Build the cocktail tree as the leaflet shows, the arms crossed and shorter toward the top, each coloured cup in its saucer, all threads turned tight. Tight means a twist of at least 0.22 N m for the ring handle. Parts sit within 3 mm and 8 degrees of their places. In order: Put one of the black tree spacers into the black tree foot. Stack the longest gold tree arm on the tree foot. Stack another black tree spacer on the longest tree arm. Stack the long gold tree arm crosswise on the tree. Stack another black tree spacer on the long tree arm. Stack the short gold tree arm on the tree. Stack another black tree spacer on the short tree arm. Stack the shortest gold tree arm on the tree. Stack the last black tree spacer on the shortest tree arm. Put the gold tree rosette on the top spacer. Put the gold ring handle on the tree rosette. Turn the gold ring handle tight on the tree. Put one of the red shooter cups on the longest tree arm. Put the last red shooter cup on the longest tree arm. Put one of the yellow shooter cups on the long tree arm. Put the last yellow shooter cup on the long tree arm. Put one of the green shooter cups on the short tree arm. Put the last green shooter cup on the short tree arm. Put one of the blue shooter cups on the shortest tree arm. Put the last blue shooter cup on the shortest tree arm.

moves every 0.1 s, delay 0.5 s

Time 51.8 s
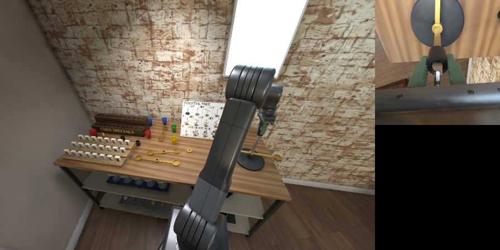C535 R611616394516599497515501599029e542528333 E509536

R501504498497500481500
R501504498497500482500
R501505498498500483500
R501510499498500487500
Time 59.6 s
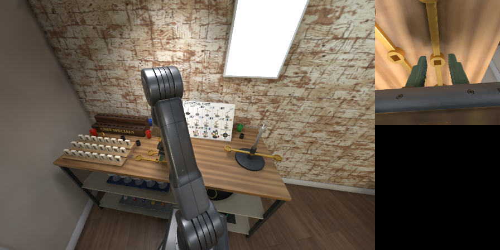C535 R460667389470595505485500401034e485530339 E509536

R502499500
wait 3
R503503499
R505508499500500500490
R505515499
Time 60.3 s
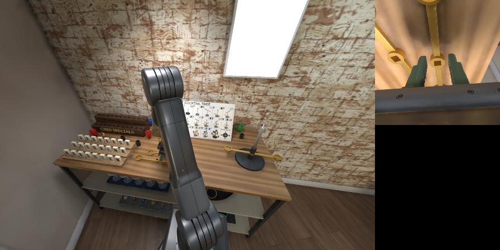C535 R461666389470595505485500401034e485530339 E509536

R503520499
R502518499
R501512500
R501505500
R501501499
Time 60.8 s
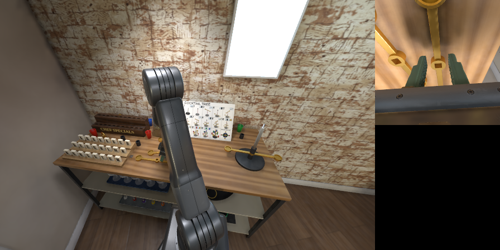C535 R462669389470595505485500401034e485532342 E509536

hold
R500499499500501500476
R500499499
hold
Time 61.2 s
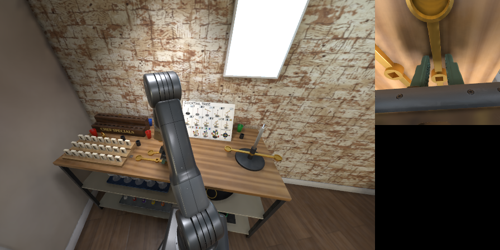C535 R462676389470595505485500401024e483535347 E509536

hold
hold
hold
hold
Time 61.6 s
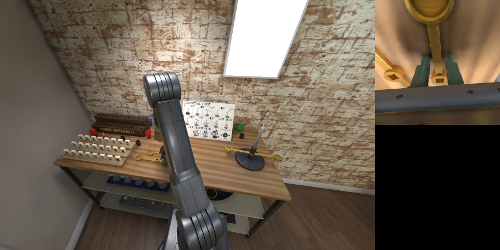C535 R462676389470595505484500401013e483535347 E509536

hold
R501494499
R503487499
R509479499500503500500
R517475499500506501500
R530473499500510501500
R540473499500514500500
R546473499501516500500
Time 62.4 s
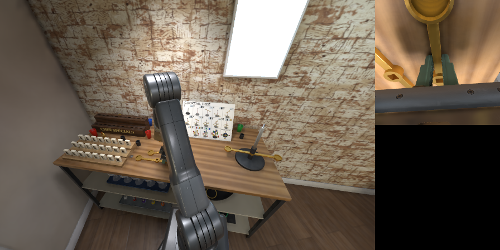C535 R463674389470595505484500401013e484534345 E509536

R547473498500516500500
R548473498500516500500
R548474499500517500500
R548474498500517500500
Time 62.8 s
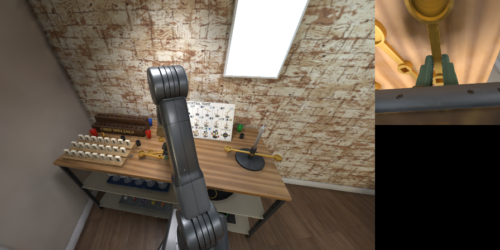C535 R474663389471595509470500405013e493526337 E509536

R547473498500517500500
R548473499500517499500
R548473499500517499500
R548473499500517500500
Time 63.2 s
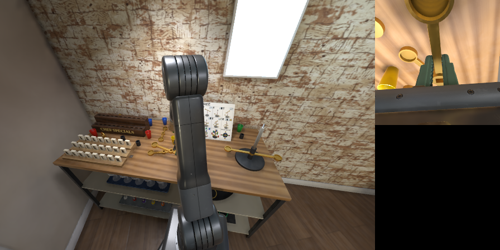C535 R494652389473595516447500415013e504520326 E509536

R548473499500516500500
R548473499500516500500
R548473499501517500500
R548474499501517499500
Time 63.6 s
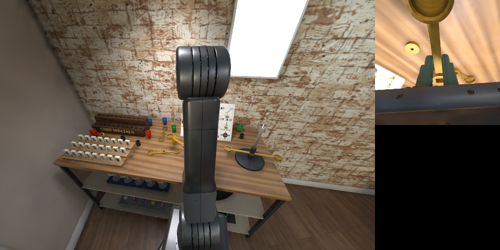C535 R515641388479595522428500431013e512516315 E509536

R548473500500517499500
R548473499500517500500
R548473499500517500500
R548473499500516500500
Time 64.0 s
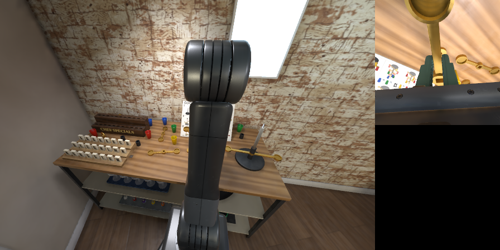C535 R533631388483595526415499448013e516514307 E509536

R548473499500516500500
R548474499500517499500
R547474498500517499500
R547473498500517500500
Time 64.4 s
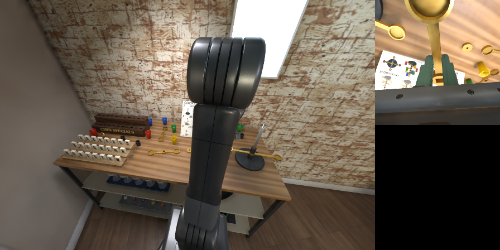C535 R553620387491595529404500471013e518514303 E509536

R546474498501516500500
R541477498501514499500
R533481498500512499500
R522486499500508499500
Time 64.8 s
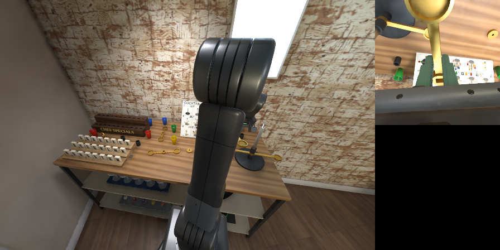C535 R574608387499595530400500496013e522514304 E509536

R513491499500505500500
R506496499
R501498499
hold
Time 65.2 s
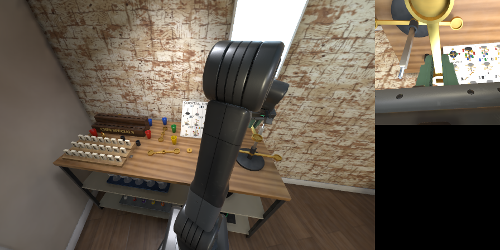C535 R593598386505595530402500518013e526515307 E509536

R498498499501500499500
hold
hold
R499499500
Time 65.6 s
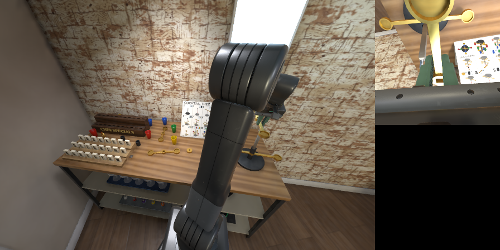C535 R598595386507595529403500525013e528516308 E509536

hold
R498499500
R498499500
R498499500
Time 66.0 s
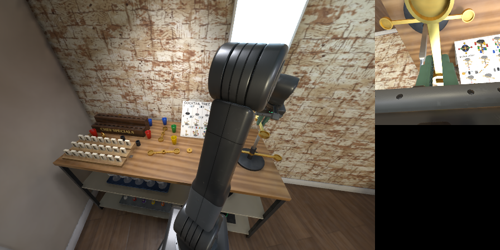C535 R598595386508595530403500525013e528515308 E509536

hold
hold
R504499498
R510500496
R517502494
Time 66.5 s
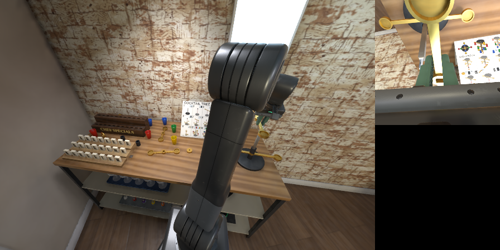C535 R598595386508595530403500525013e527515308 E509536

R521504493
R517509494
R510514497
R503517498
R500518499
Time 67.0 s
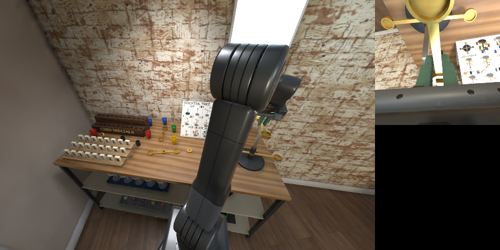C535 R603596385508595530403500525013e530516309 E509536

R498517499
R498515500
R499515500
R499518499
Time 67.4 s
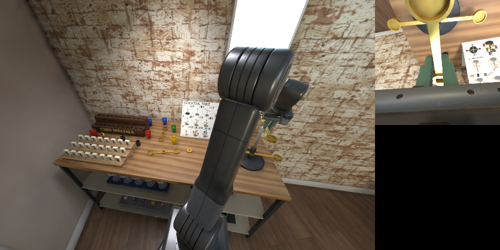C535 R608602384508595530403500525013e533517311 E509536

R499526499
R499534499
R499539499
R499541499
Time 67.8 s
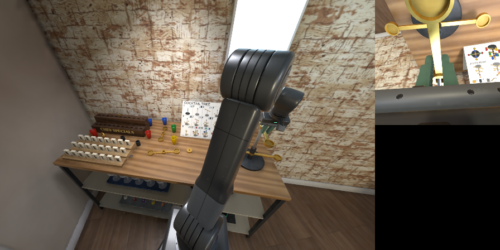C535 R608610384508595530403500525013e535518313 E509536

R499541499
R499540499
R498534499
R498527499
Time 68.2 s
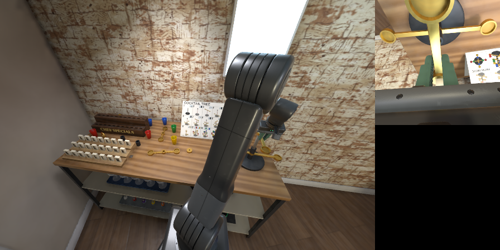C535 R607626384508595530403500525013e539521318 E509536

R499518500
R499512499501500500516
hold
R499500499
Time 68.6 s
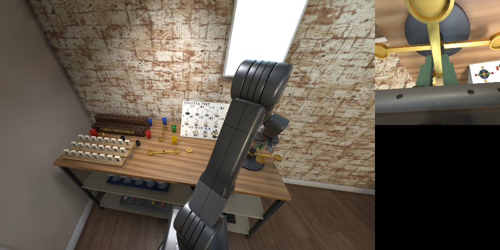C535 R607641383508595530403500525013e545525324 E509536

hold
hold
hold
hold
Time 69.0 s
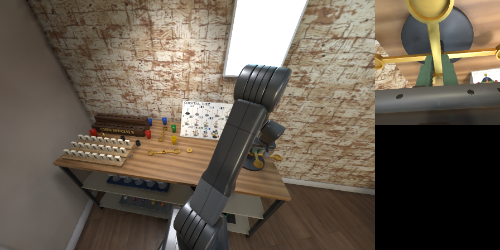C535 R607647383508595530403500525021e547527327 E509536

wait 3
R499499499
hold
hold
R498494495
R497488491
R495481487
R492478485499500500521
R484483489
R476490496499501500500
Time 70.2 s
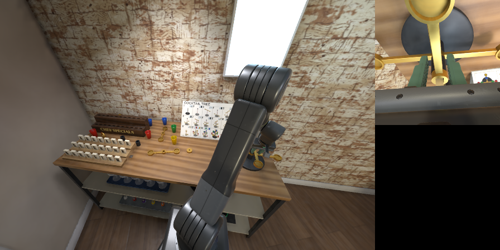C535 R607647383508595530403500525029e547526326 E509536

R464498504499502500500
R454503510498503500500
R448506513498503501500
R446506514498503501500
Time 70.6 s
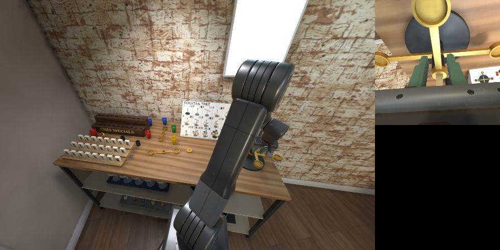C535 R605639378508595530403500525029e542522320 E509536

R445506514498503501500
R445506515498503501500
R446507514498503501500
R446507514498503501500
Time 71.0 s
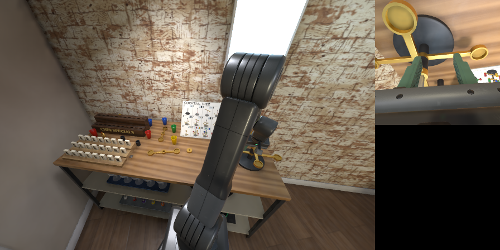C535 R589639381509596527404501528050e532519319 E509536

R446507514498503502500
R446506514498503502500
R446507514498503501500
R446507514498503501500
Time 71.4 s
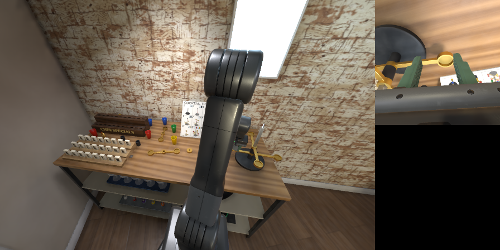C535 R566642387509597524405501533050e523518321 E509536

R446507514498504502500
R446506514498504502500
R446506514498503502500
R446507514498503502500
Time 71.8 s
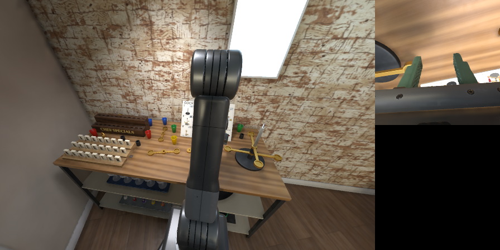C535 R542645393509598520407500537050e514519325 E509536

R446507514498503502500
R446507514498503502500
R447506515498503502500
R447506514498503502500
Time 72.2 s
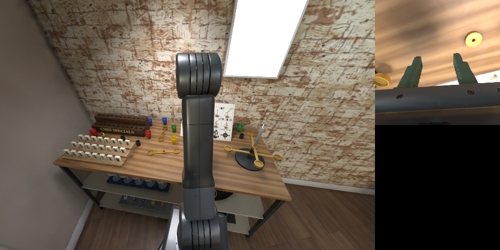C535 R519648400508598516409501542050e505522330 E509536

R446506514498503501500
R446506514498503501500
R447507514498503502500
R447507514498503502500
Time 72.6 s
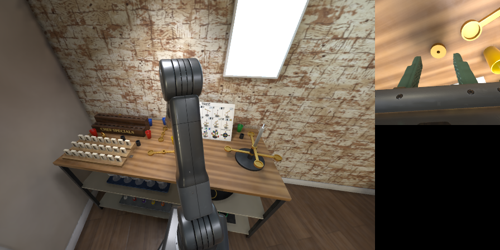C535 R496651406507599513411500546050e494526337 E509536

R447506514498503502500
R447506514498503502500
R447506513498503502500
R447506513499503502500
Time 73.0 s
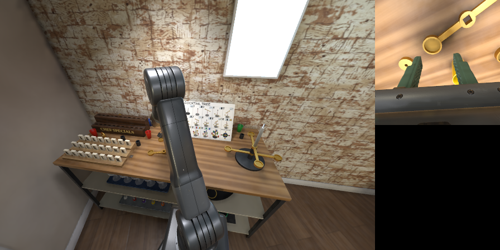C535 R473654412506599509414501550050e482533343 E509536

R447506514499503502500
R446506514498503502500
R446506514498503502500
R448506514499503502500
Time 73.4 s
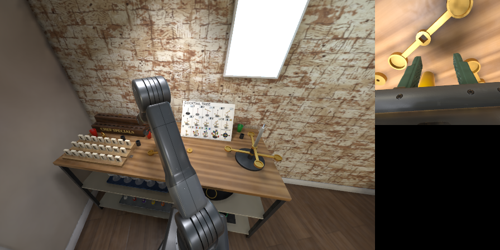C535 R449658419505600505416501554050e470542348 E509536

R452505512499503502500
R458504511499503502500
R470503508499502502500
R483502504
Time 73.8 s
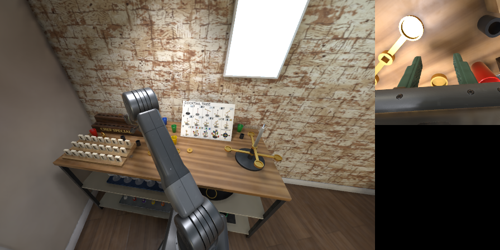C535 R426661425503600502419501558050e458555353 E509536

R493500501
hold
hold
R501499499
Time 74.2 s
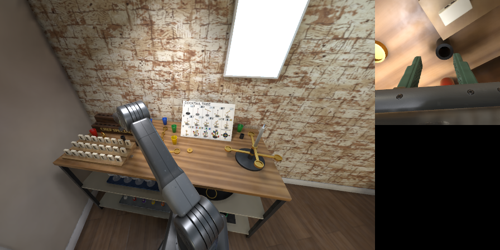C535 R405663431501600500421501562050e449569357 E509536

hold
hold
hold
R502498499
hold
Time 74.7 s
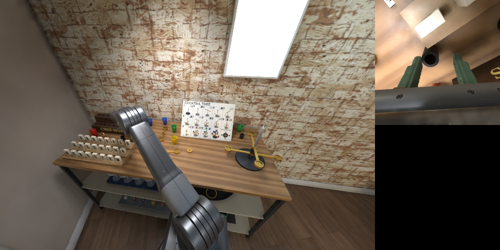C535 R403664431500600500421500562050e448571357 E509536

R502499499
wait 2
R504502497
R508506496500500500493
R509512496
R507517497
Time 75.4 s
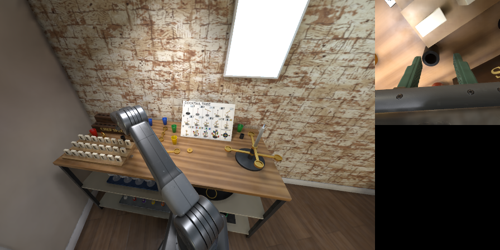C535 R404664431500600500421500562050e448570357 E509536

R504517498
R501512499
R501506499
hold
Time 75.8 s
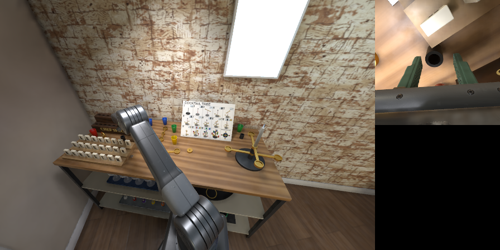C535 R406667430500600500422500562050e449569357 E509536

hold
R500498499500500500483
hold
hold
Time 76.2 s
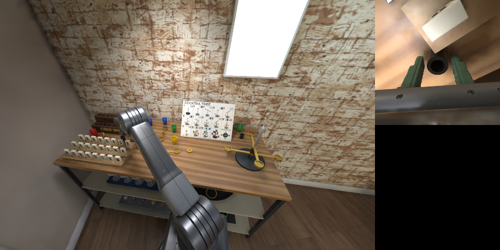C535 R407673430500600500421500562043e448572358 E509536

R501499499
hold
hold
R501493499
R503486499500501500500
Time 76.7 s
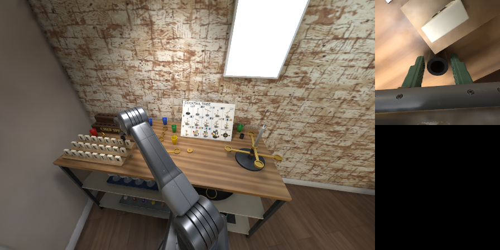C535 R407672430500600500421500562031e448572358 E509536

R511480497
R522477495500502500500
R535475494500504500500
R545476493500506500500
R550478491500506500500
R551478490500506500500
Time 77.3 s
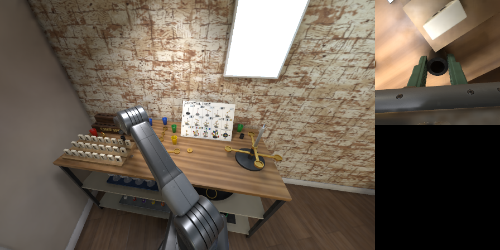C535 R408669430500600500422500563031e450568357 E509536

R551477490500506500500
R551477491500506500500
R551478491500506499500
R551478491500506499500
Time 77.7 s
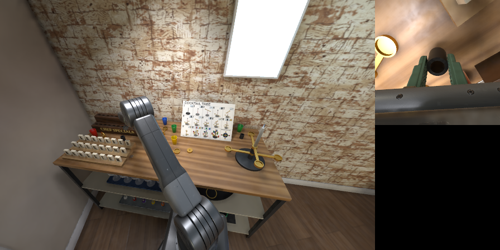C535 R423659427500600500426500567031e461554354 E509536

R551478491499505500500
R552477491499505500500
R552478491500506500500
R551478491500506499500
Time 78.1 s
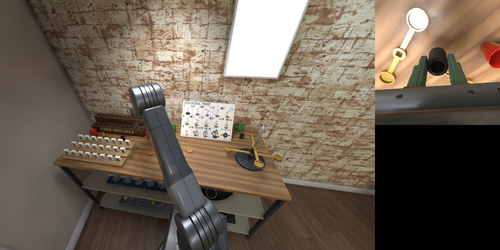C535 R447649423500600500433500574031e474541349 E509536

R551478491500506499500
R551478491500506500500
R551478491500507500500
R551478491500507500500
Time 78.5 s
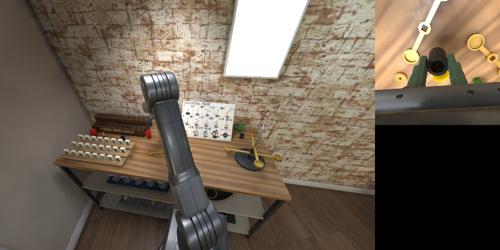C535 R467641420499600500439500579031e486532343 E509536

R551478491500506499500
R552479491500507499500
R551480491500507500500
R551480490500507500500
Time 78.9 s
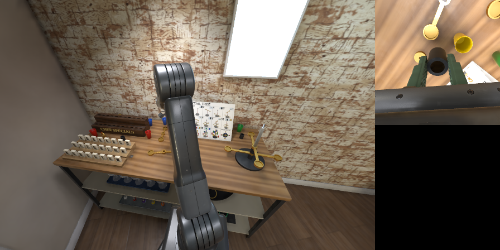C535 R488632417499600500446500584031e497526336 E509536

R551480491500508499500
R552480491500508499500
R551481491500508500500
R551481490500508500500
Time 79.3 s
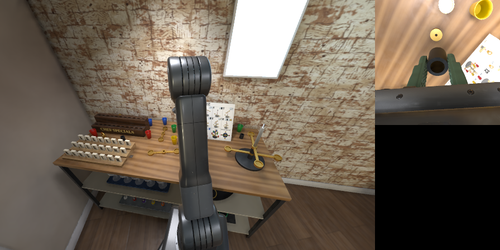C535 R510623414499600500455500589031e507522330 E509536

R551481489500508499500
R552481490500507499500
R552482490500507499500
R552483489499507500500
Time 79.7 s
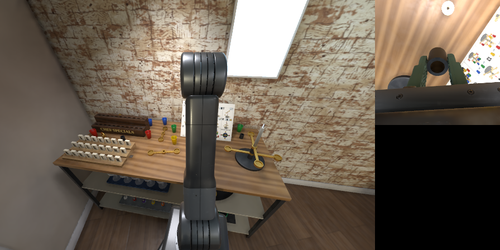C535 R532615410499600500466500594031e514520326 E509536

R551483488500506500500
R551484489500506499500
R551484488500505499500
R552485488500505500500
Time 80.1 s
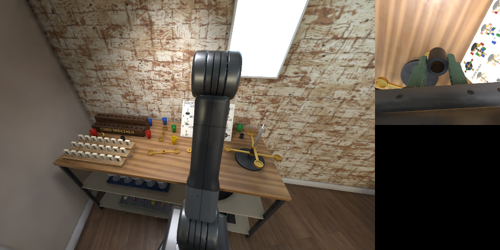C535 R555607406499600500477500597031e521520325 E509536

R552485488500505500500
R551485488500505499500
R546487489500505499500
R540489490500504499500
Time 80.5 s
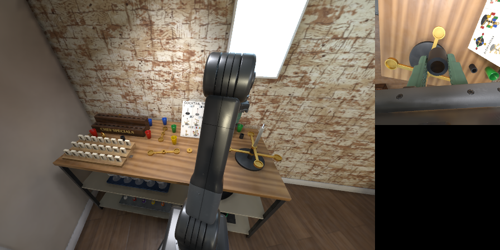C535 R580599401499600500487500599031e529521326 E509536

R528492493500503499500
R516495495
R506497497
hold
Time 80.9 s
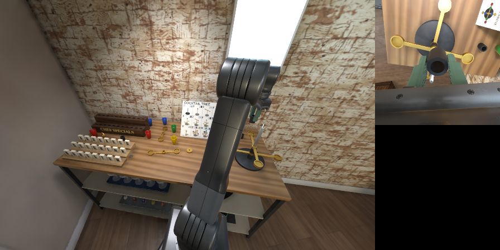C535 R601593396499600500494500600031e539525329 E509536

hold
hold
hold
R498499499
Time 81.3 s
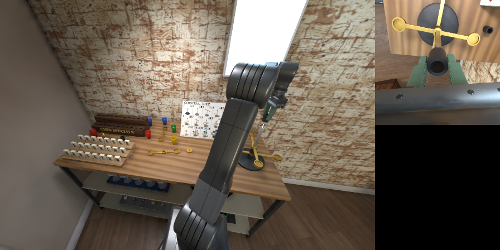C535 R610591394500600500497500600031e543527330 E509536

R497499500
R497499500
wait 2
R499505499
R499511499500501500500
